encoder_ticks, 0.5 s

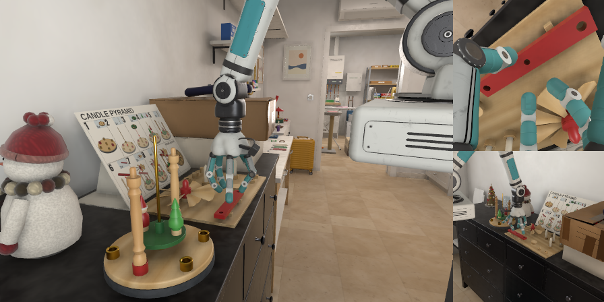R joints -3 33 125 0 22 -9, 474 21 1033, 0 0 -100, 98 20 0, 44, tips 0 -32 147, 109 -35 133, 17 23 147, -17 24 147, -112 -36 130. Torso joints 899. Base. Camera 113 638 1291, 50 -84 -22, -86 -52 0
2015,2426,3470,2047,2297,1951,44,0,-32,147,109,-35,133,17,23,147,-17,24,147,-112,-36,130,899,0,0,2048

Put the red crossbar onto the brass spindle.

2015,2442,3464,2048,2286,1941,30,0,-25,144,110,-36,131,14,20,145,-14,20,145,-111,-36,131,899,0,0,2048
